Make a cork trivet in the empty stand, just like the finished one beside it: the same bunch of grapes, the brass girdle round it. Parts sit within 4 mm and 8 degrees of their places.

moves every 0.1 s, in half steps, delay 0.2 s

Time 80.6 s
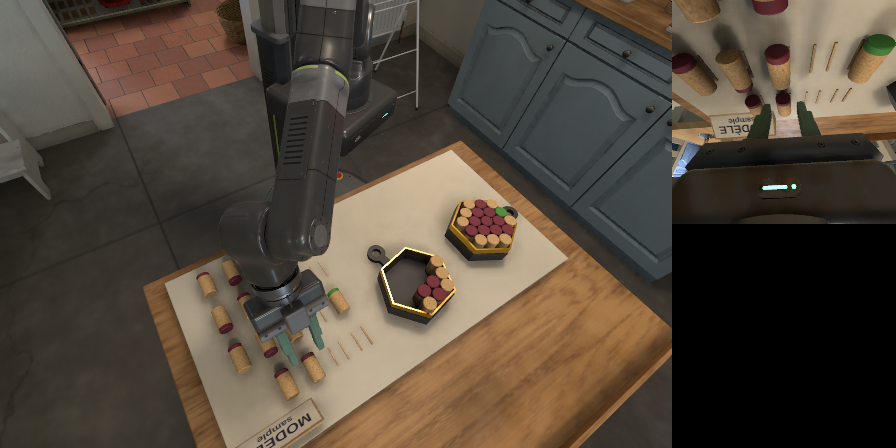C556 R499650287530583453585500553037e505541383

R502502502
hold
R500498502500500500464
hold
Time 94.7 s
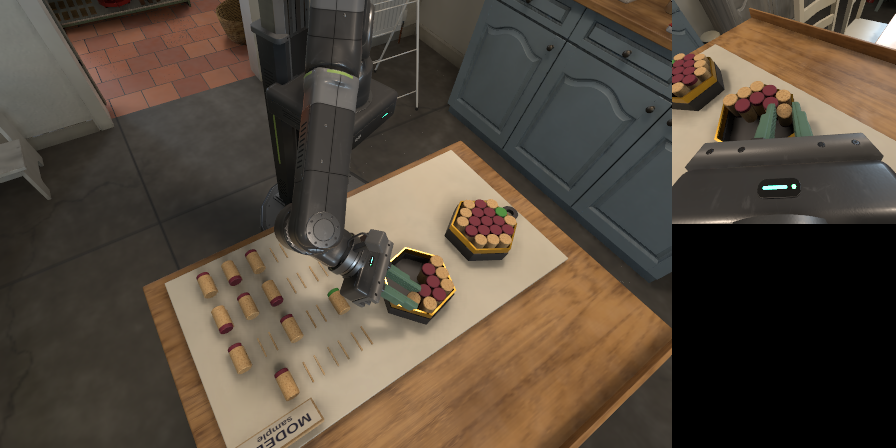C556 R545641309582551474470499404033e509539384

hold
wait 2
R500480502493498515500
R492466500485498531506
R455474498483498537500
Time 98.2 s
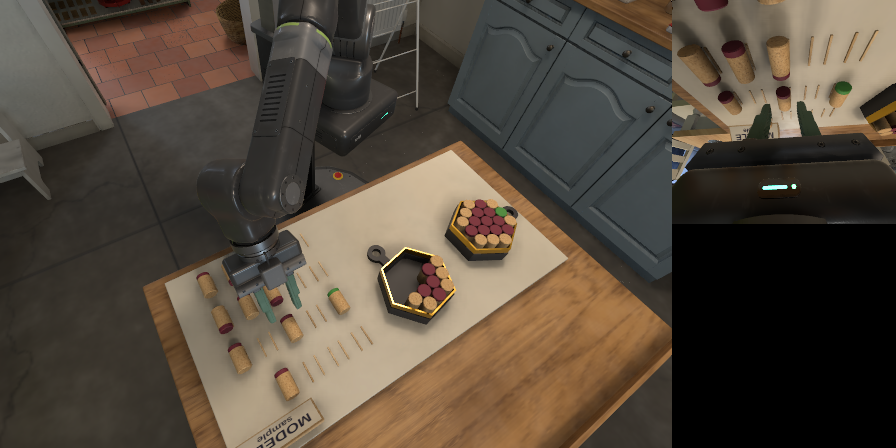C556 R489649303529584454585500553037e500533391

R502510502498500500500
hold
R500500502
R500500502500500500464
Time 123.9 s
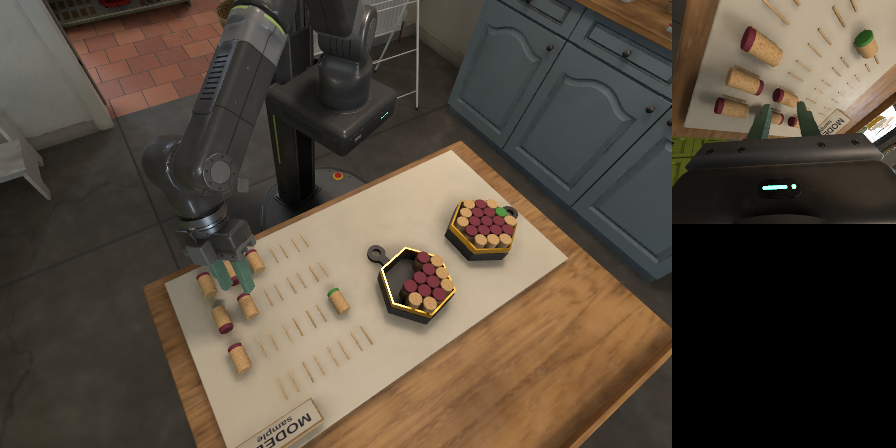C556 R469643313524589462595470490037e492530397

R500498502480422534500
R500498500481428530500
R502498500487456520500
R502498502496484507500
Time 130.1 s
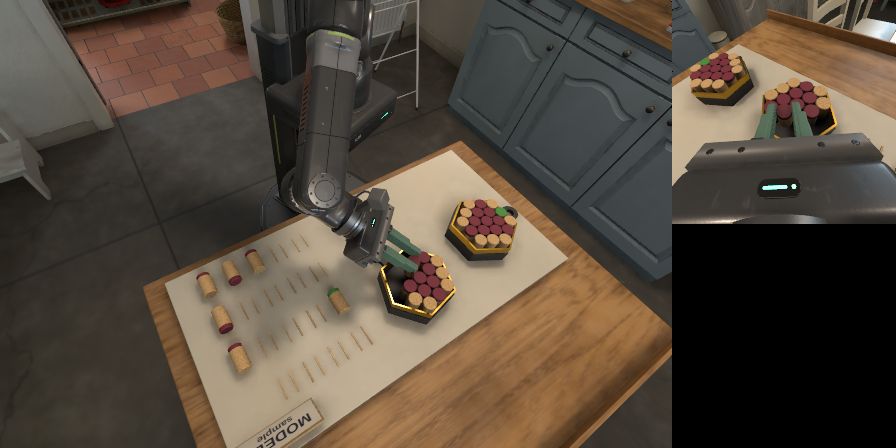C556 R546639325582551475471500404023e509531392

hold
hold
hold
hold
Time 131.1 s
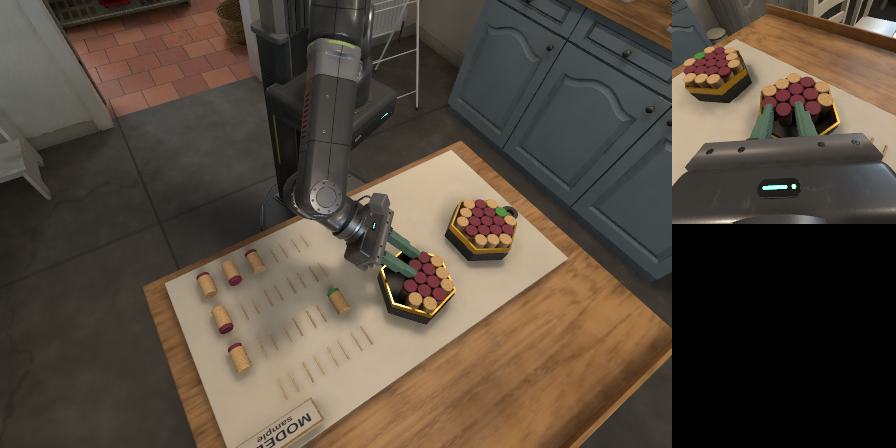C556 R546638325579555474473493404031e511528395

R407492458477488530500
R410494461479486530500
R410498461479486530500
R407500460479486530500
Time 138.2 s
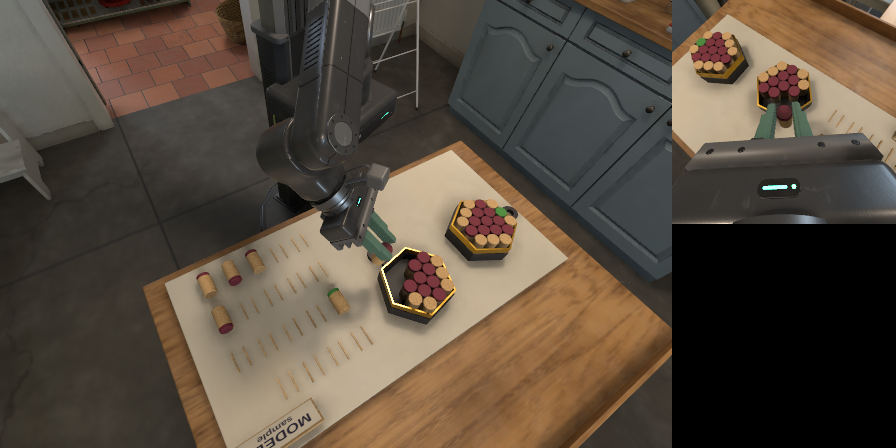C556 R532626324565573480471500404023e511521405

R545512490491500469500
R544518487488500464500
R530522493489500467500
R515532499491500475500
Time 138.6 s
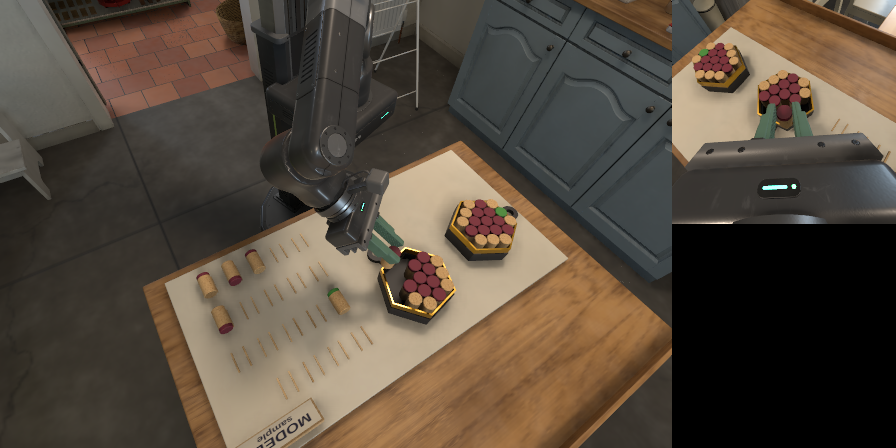C556 R538628322575562477471500404023e509525399

R504540501495500487500
R503540503497500493500
R503536503
R504526501
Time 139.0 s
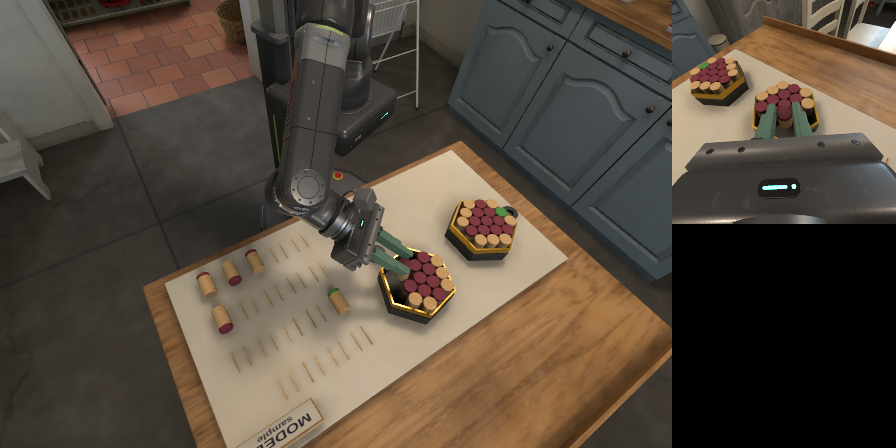C556 R541635321583549475471499404023e506532391

R504516501502500500510
R502506502500500500508
hold
hold
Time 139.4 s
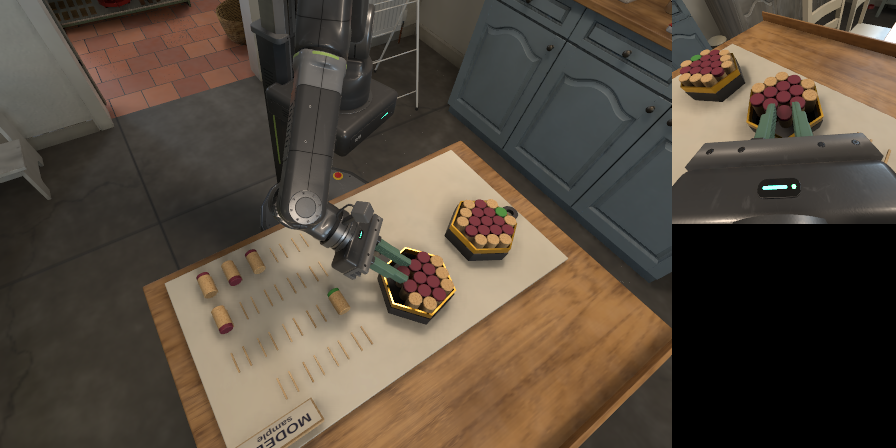C556 R542641321584548474471500404023e506535389

hold
hold
hold
hold
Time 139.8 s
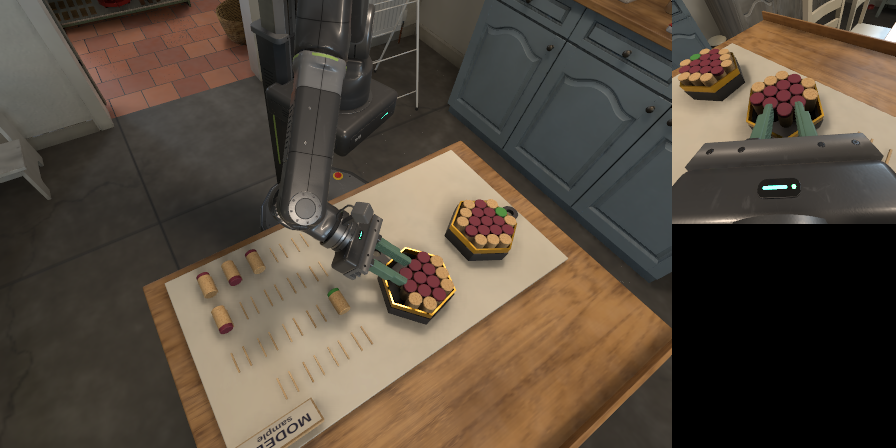C556 R542641321584548474471500404031e505535389

R502482502509506512500
R497466503519510525506
R478472505520512527500
R454492506520512527500
R444500504520512527500
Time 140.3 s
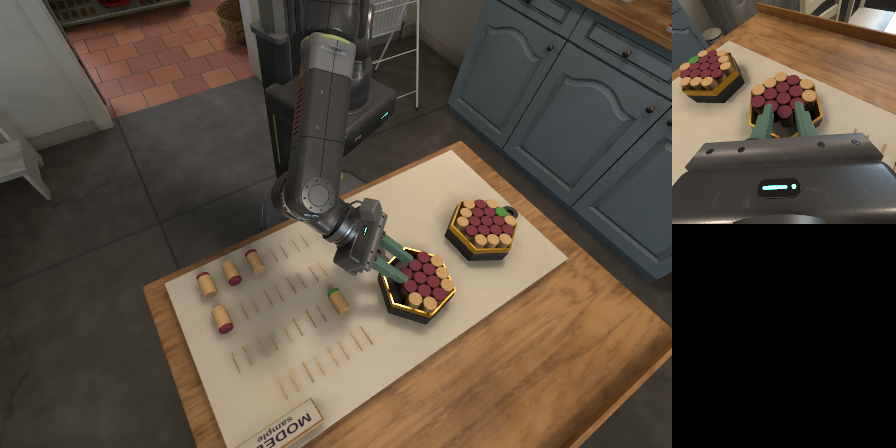C556 R541636322576560475466504406031e510528396

R446500504520512527500
R445502506520512527500
R443502507520514527500
R441502507520514527500
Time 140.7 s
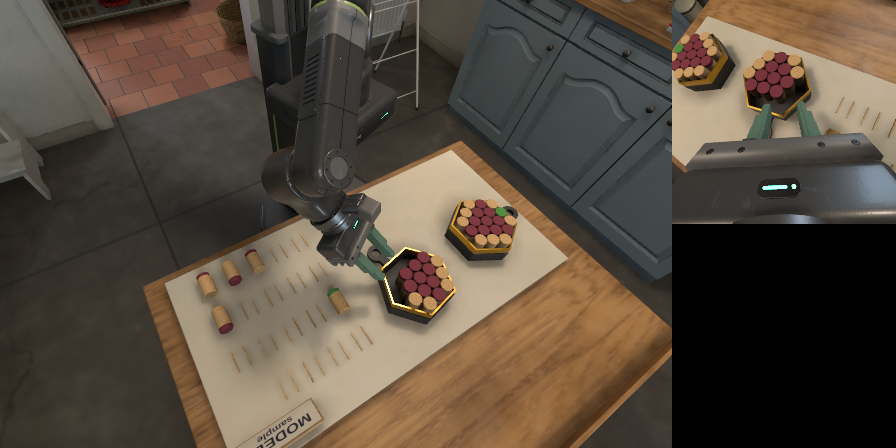C556 R529637322560577480456511411037e511525399

R441504505520512529500
R443506506520512529500
R443506507520512527500
R441506507520512527500
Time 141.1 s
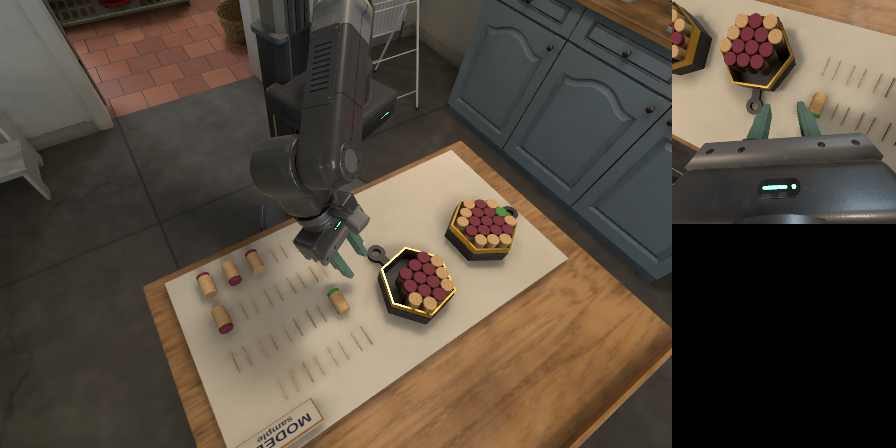C556 R516638323541590488445514418037e512524399

R441506507520512527500
R443506506520512527500
R443508506520512527500
R443508506520512529500
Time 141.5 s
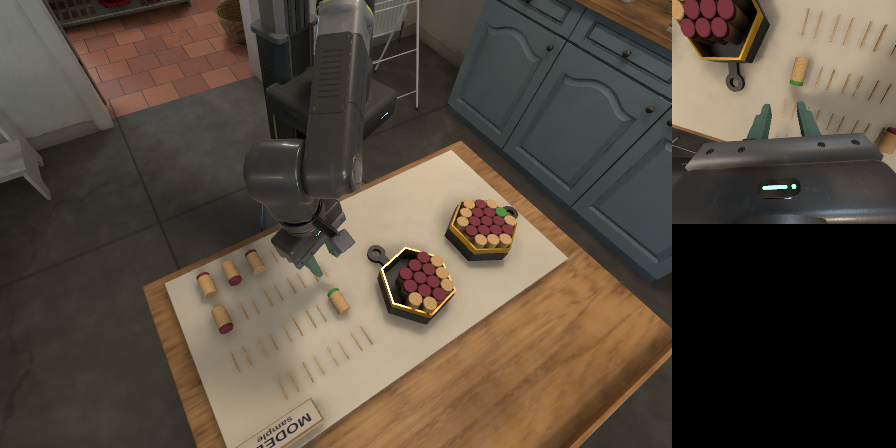C556 R503639324521598500434514426037e512527396

R443508507520512529500
R443508507520512527500
R441510507520512527500
R443510506520512527500
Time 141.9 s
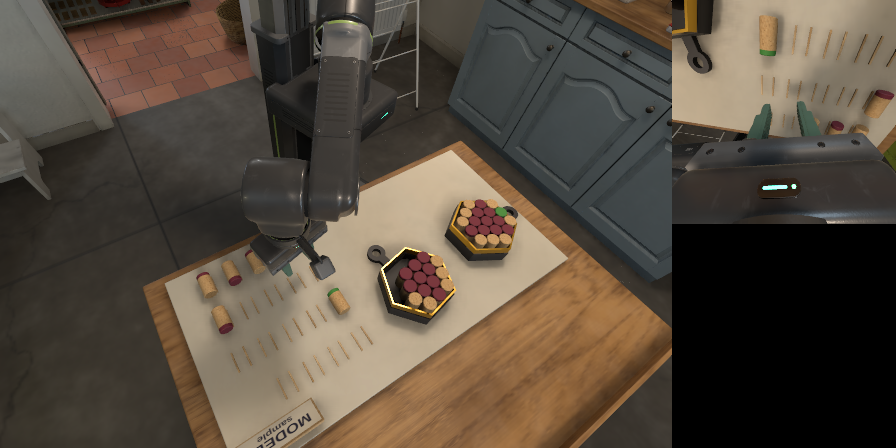C556 R491641325501599514425510434037e511533390

R449510507520512527500
R457510507520512527500
R466510505521512525500
R481506504512508517500
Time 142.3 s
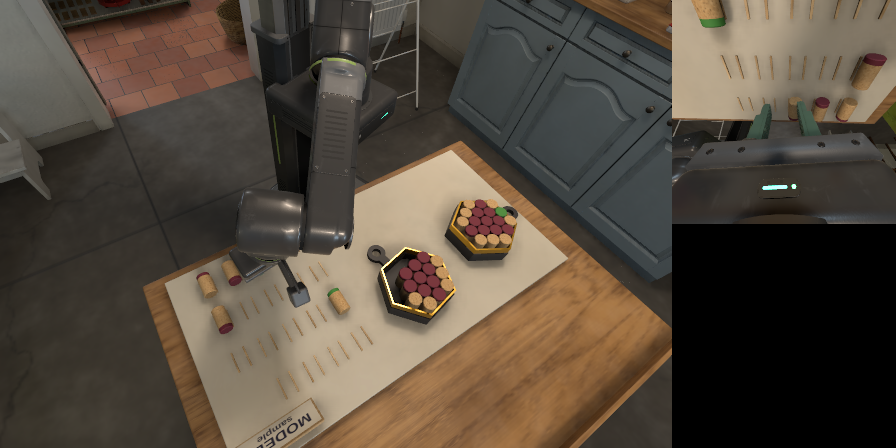C556 R479644326483594531418504443037e510541382

hold
hold
hold
R502520502513500507500
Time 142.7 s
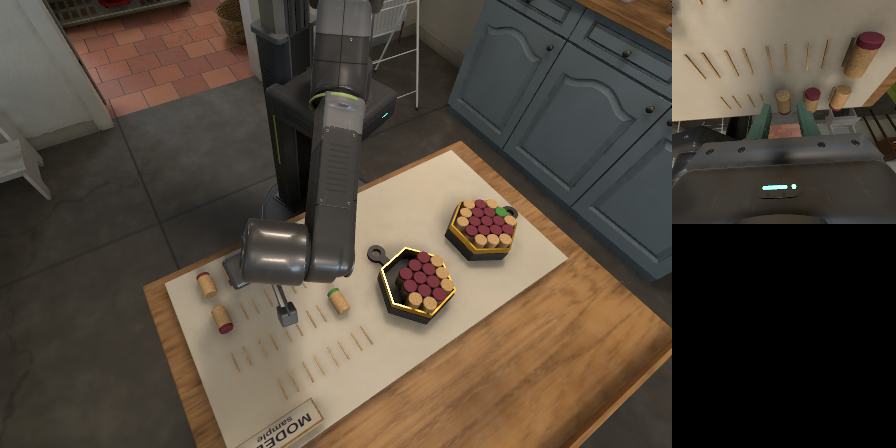C556 R475645326476589539415500447037e510545380

R502538502524500514500
R502540500518500510500
R500524502507500504500
R499510504
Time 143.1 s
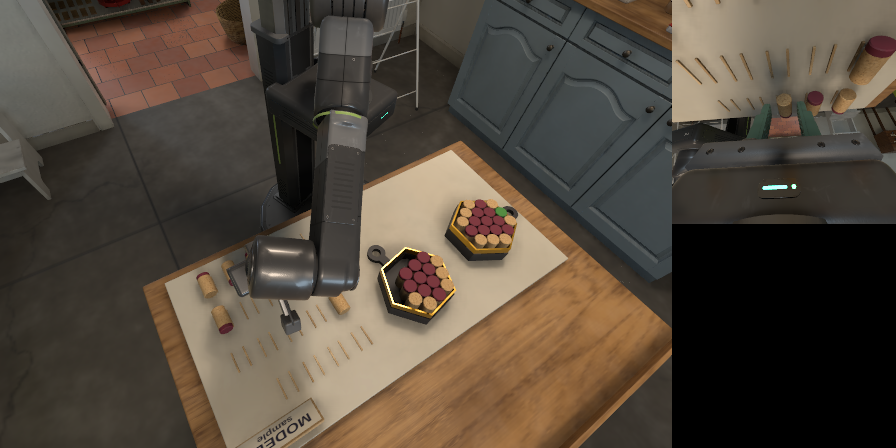C556 R475651326470582548415500447037e512554373

hold
hold
R500498502500500500464
hold
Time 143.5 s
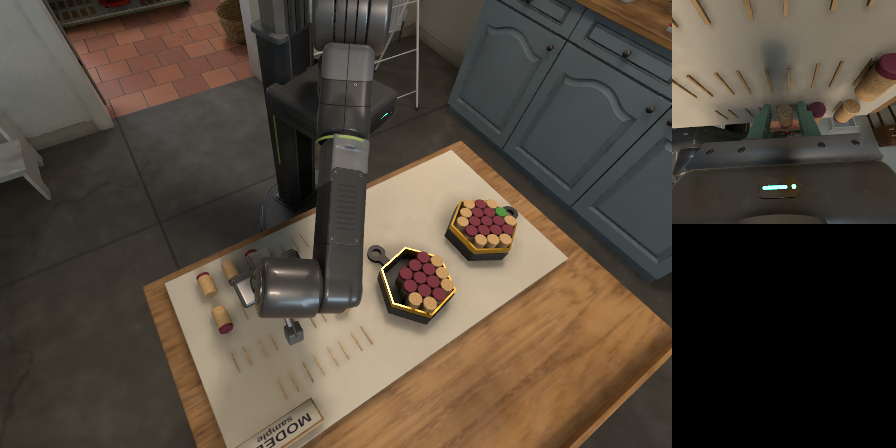C556 R475653326470582549415500447037e512555373

hold
hold
hold
hold
hold
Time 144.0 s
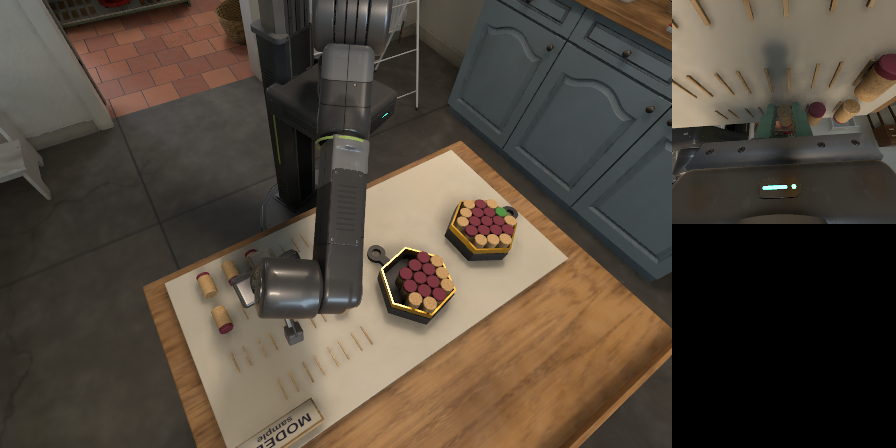C556 R475653326470582549415500447023e512555372

hold
R499472504490492490500
R503450503481486477500
R525448498478484472500
R549464491480484473500
R558472489480484473500
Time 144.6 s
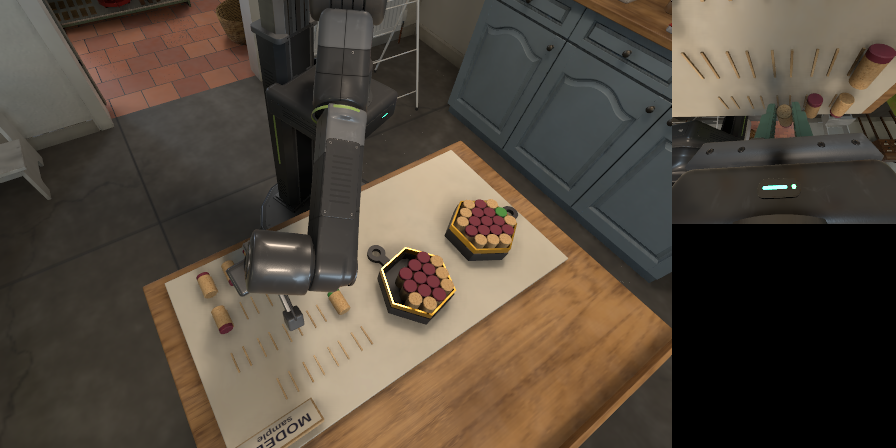C556 R477645326478590537420505440023e511544380

R556474490480484473500
R556472488480484473500
R558474489480484473500
R558474489478484472500
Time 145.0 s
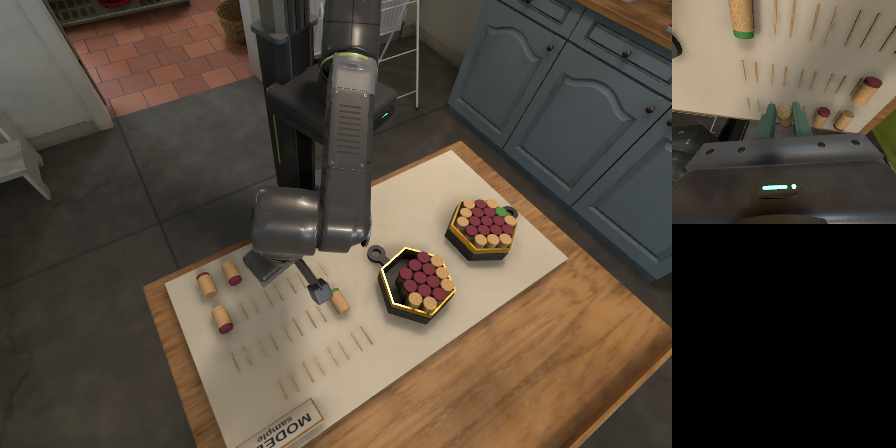C556 R490639323493598521430511429023e513535388

R560474489478486472500
R560474487480484473500
R560476489480484473500
R558476489480484473500
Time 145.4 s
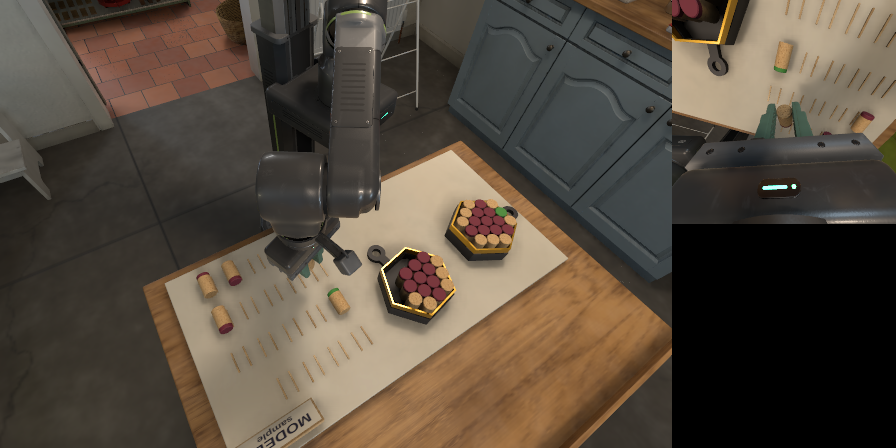C556 R503634320512599505442511420023e514528394

R558476489480484473500
R560478489480484473500
R560480489480484471500
R556480488478484470500
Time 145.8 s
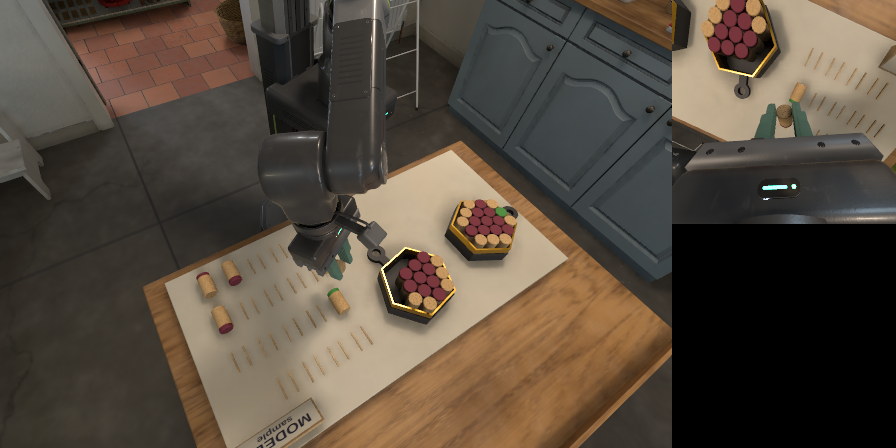C556 R518629316535593492456508411023e515525399

R552482489478484472500
R543488491480484473500
R534492495481486475500
R517496498487492485500
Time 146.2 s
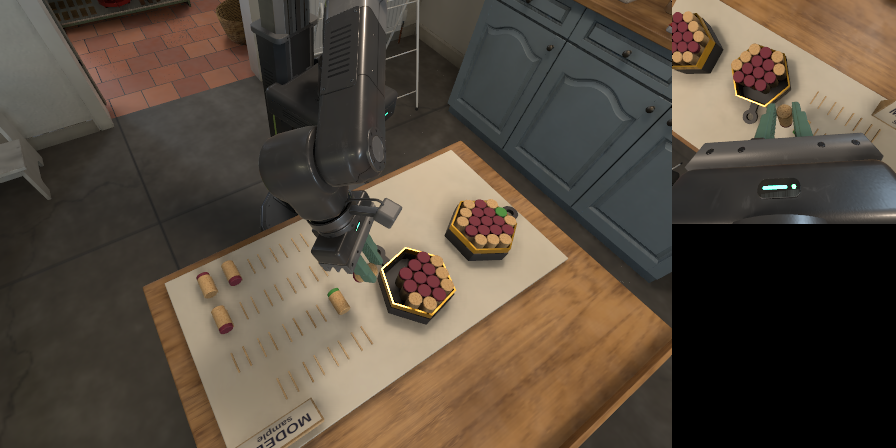C556 R528626314552584484467503406023e513524399

R506496501
R502498502500498498500
hold
hold
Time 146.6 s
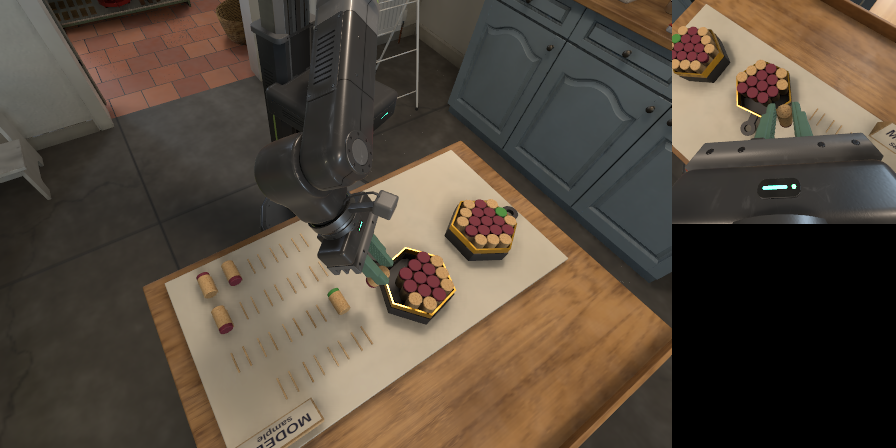C556 R530625313559579482471500404023e512525399

R524502495495500485500
R548508488491500469500
R546516488488500462500
R532518493490502465500
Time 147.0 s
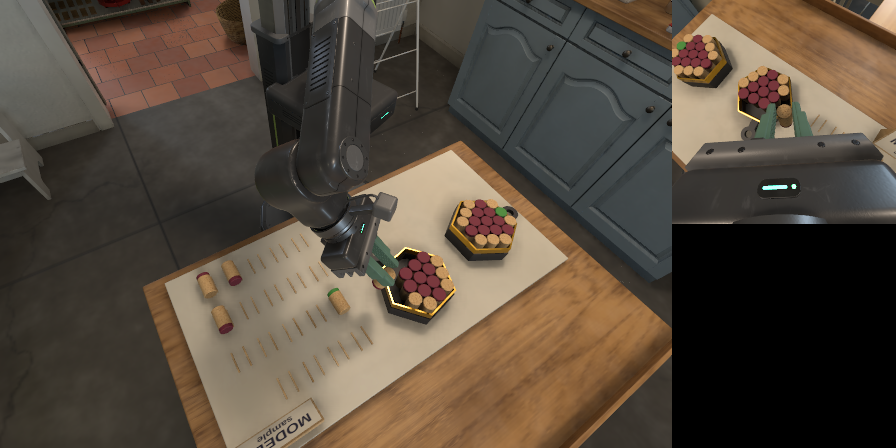C556 R535627312567571480471500404023e511527396

R517522498493502478500
R507526504498500491500
R501534504
R500538502
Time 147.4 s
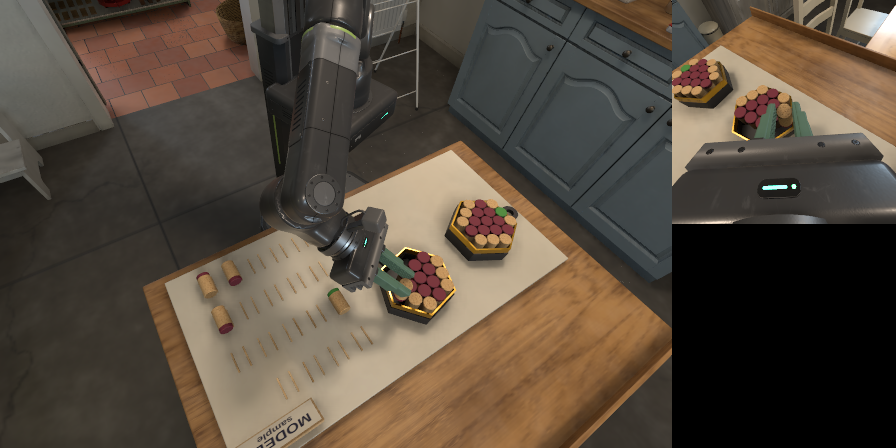C556 R540632311578557476471500404023e509532391

R500534502
R499524504500500502510
R499512504500500500508
hold
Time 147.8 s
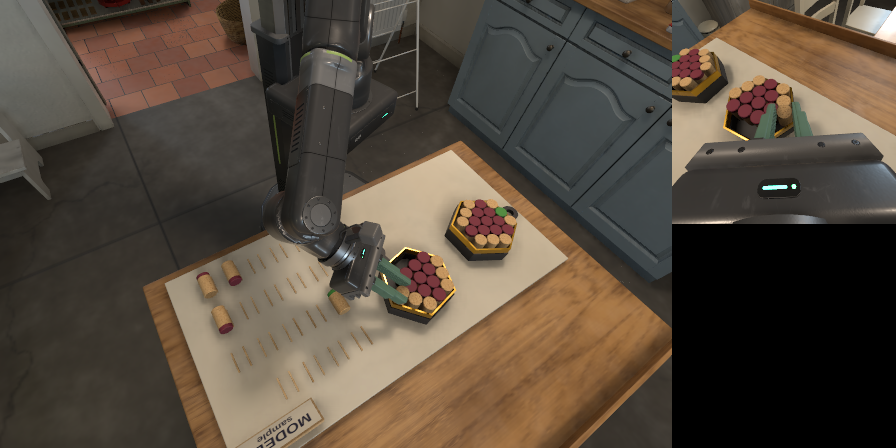C556 R540640311578558476471500404023e508536387

R500498502
hold
hold
hold
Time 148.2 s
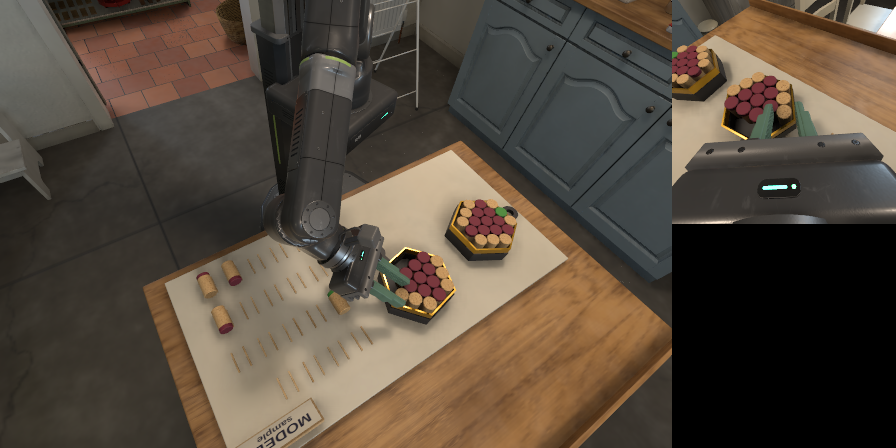C556 R540640311579557476471501404031e508536387

hold
R502480502487494511500
R494466501476490523506
R459472501475488527500
R420490500477486528500
R404500497477484528500
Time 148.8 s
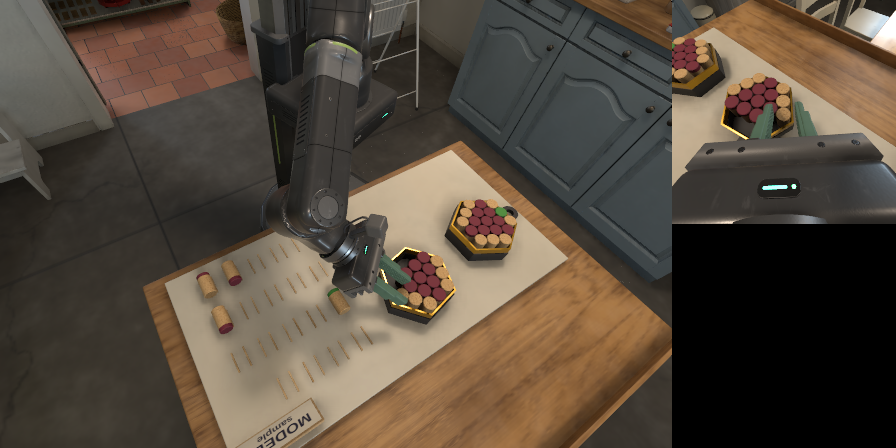C556 R538635311573563473476487404031e509531392

R406502497477484528500
R406502497477484528500
R402502498479484528500
R400506498481482529500
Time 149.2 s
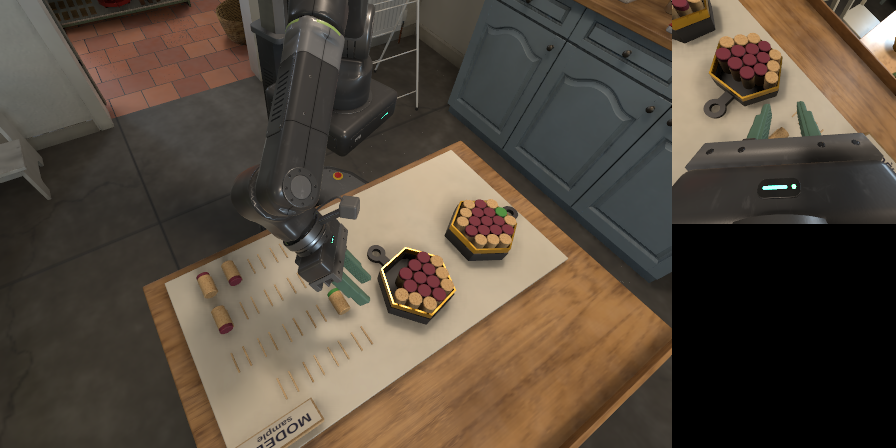C556 R515636309561573469495465407037e503530394

R400508498481482529500
R402508496483482529500
R402508496483482529500
R402512498485480529500
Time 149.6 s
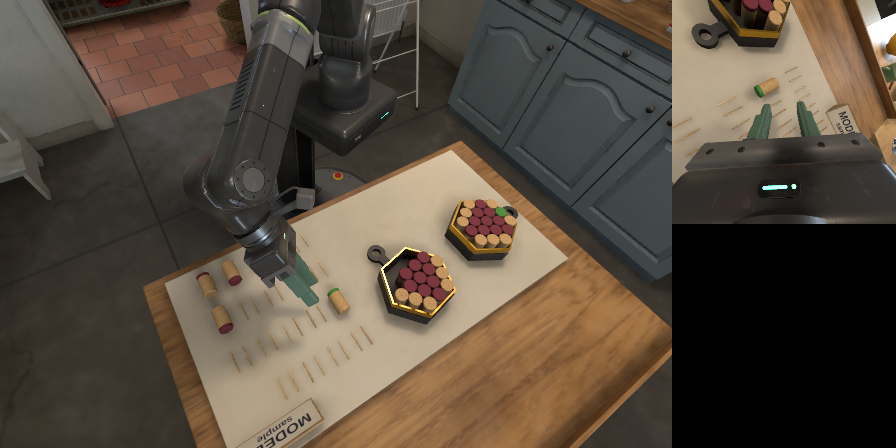C556 R496637308551579466514454412037e496531394

R402512498485480531500
R406512497487480532500
R413512496489480530500
R427514498489480530500
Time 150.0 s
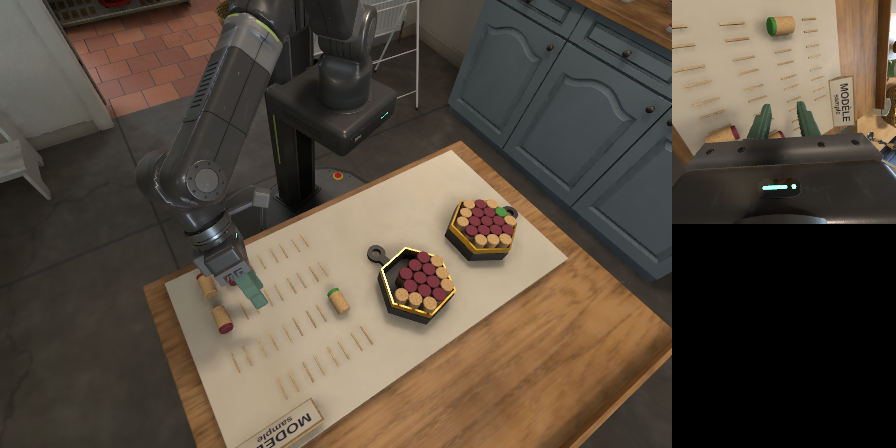C556 R474640307538585463538450422037e489534394

R443514499489474532500
R469508501484454533500
R492502500480430534500
R502498502477420536500
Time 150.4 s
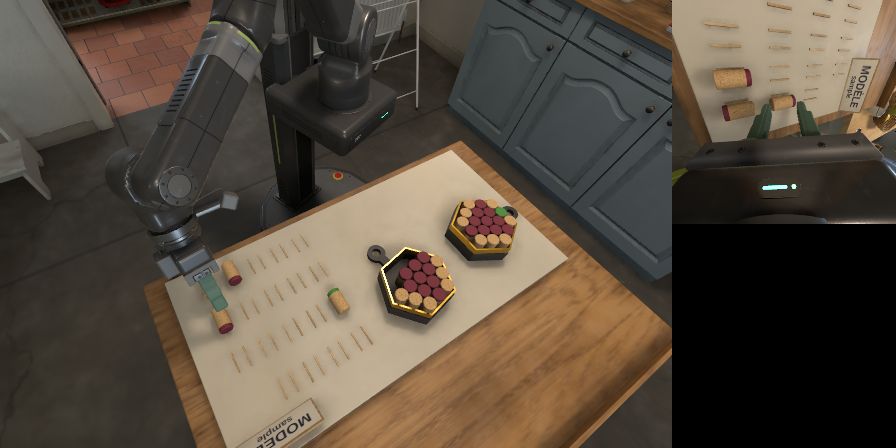C556 R459643307525589462563455437037e486536393

R502498500477418536500
R502498500477418536500
R502500502477418536500
R502498502477416536500
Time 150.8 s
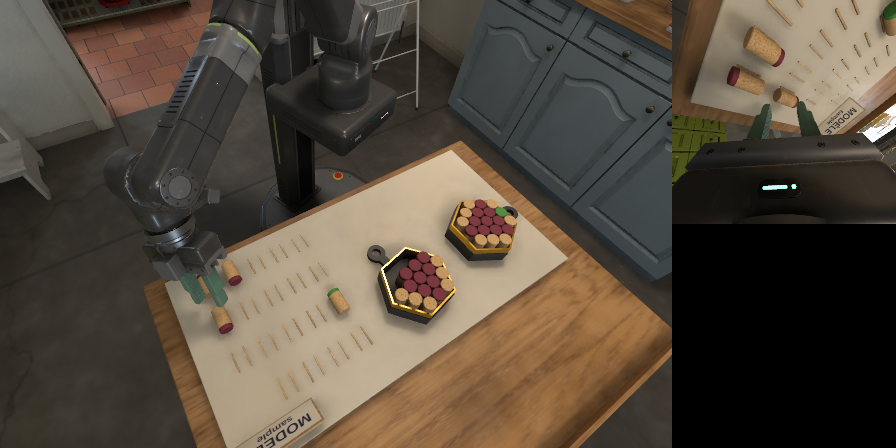C556 R459643307524589461596471493037e486536393

R502498502480422534500
R502498502487452522500
hold
R500498500
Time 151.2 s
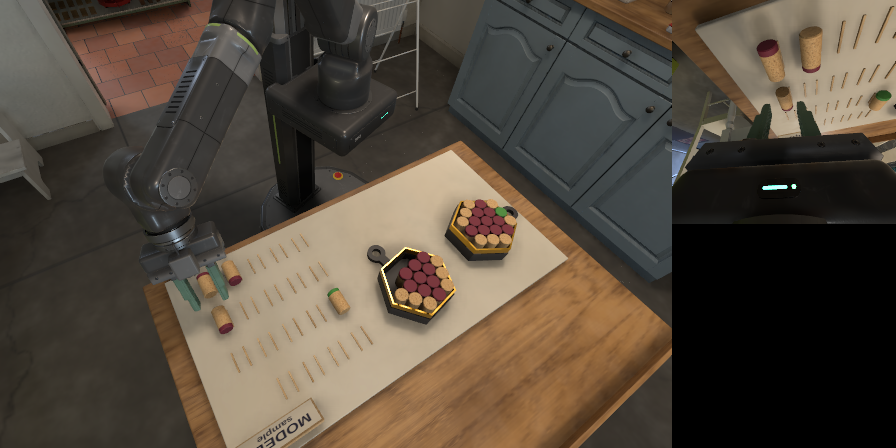C556 R459643307524589462586498550037e486535393

R500500500500500500500
hold
R502502502498500500500
R502524502488500491500
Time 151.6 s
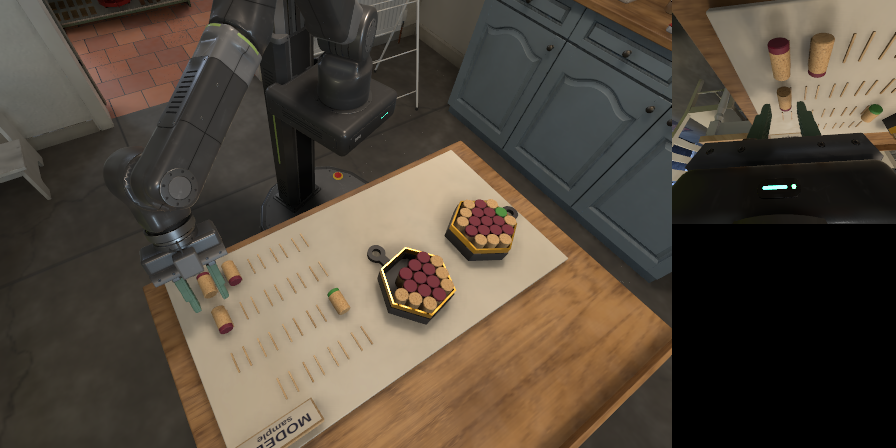C556 R459643307524589462585500553037e486536393

R502548502477500484500
R500546502482500490500
R502528502
R504510501
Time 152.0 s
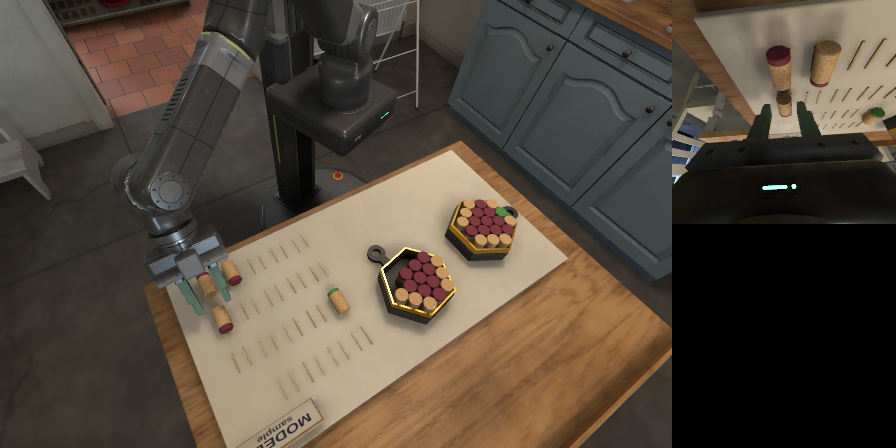C556 R459650307530583453585500553037e481539392

hold
hold
R502498502500500500464
hold
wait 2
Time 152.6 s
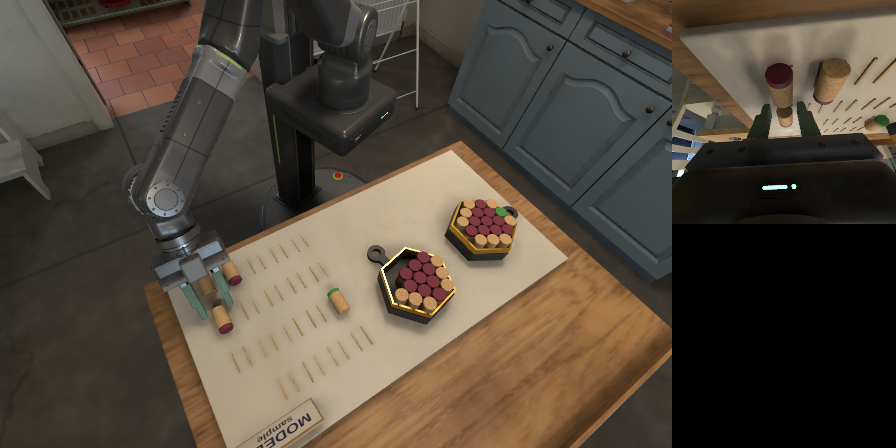C556 R459653307530582451585500553037e481540391

hold
hold
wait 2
R500474500507510489500
R507450504515520479500
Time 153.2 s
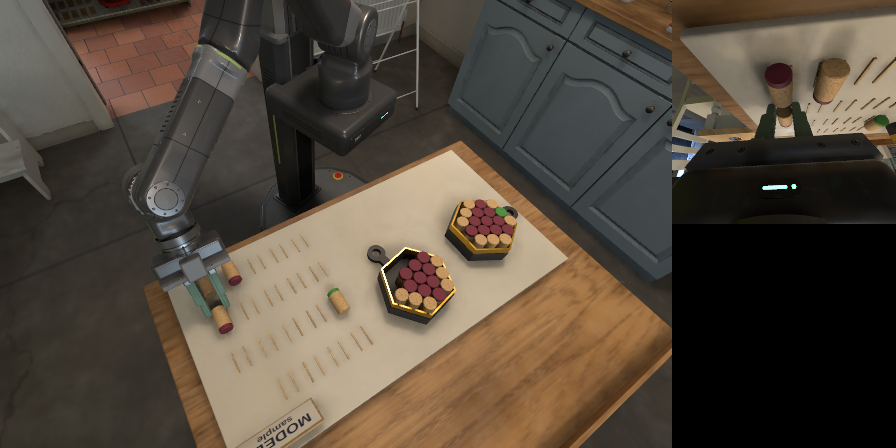C556 R459652307530582452585500553023e481540391

R542446516520524476500
R578458528520524476500
R593466533519522478500
R591468533521522478500
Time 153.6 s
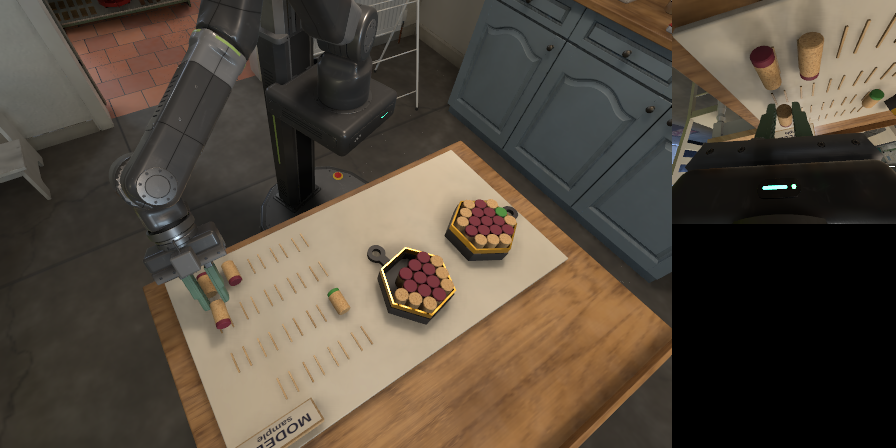C556 R465644309536582456590482539023e486533395

R591468533524522477500
R595470534524522477500
R597472534523522479500
R596472536523524481500
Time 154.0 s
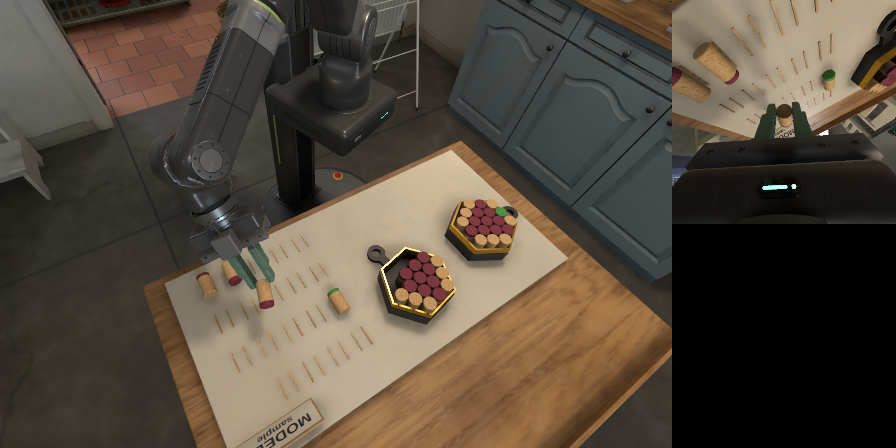C556 R485637316543583463590462518023e495526401

R596472536523524481500
R596474536525522481500
R595476534525522481500
R595478534525522481500
